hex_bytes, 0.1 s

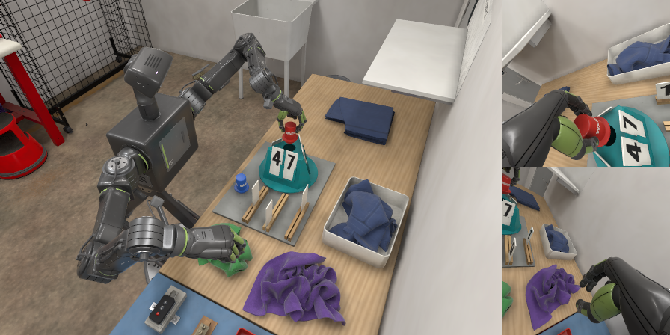R -83 699 421, 25 97 7, 93 -26 28, 21, tips 15 29 124, 23 65 125, 6 65 125, -10 40 66, -22 40 59. L 118 773 983, 1 100 0, -100 1 -1, 35, tips 15 -21 124, 23 -70 125, 6 -72 125, -10 -43 56, -22 -42 51. Base. Camera 1020, -3 70 71, 100 4 0

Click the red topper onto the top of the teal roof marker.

800800800800800800C8E8008008008008008008008008008008008008008008007F97F583A8027FD826C9A800800800800800800800800800800800800800800800800800800
